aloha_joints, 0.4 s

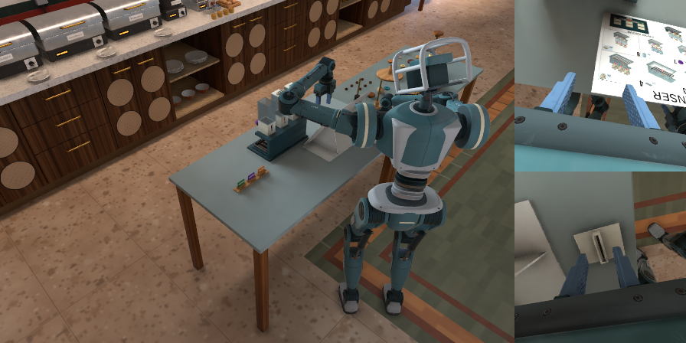R joints 78 5 -103 60 86 -71 -82, 525 -9 61, 1 0 -100, -66 -75 0, 36. L joints 104 70 -90 110 100 -101 86, 403 337 320, -1 0 -100, 71 -71 -1, 67. Torso joints 442. Base. Camera -1303 545 1362, 75 6 -66, 5 -100 -2
[1.814, 1.225, -1.562, 1.921, 1.740, -1.771, 1.498, 0.61, 1.355, 0.086, -1.803, 1.047, 1.497, -1.244, -1.425, 0.32, 0.442, 0.000, 0.000, 0.000]

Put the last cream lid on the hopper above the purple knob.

[1.814, 1.226, -1.562, 1.921, 1.740, -1.771, 1.498, 0.61, 1.285, 0.054, -1.815, 0.965, 1.466, -1.196, -1.497, 0.32, 0.442, 0.000, 0.000, 0.000]
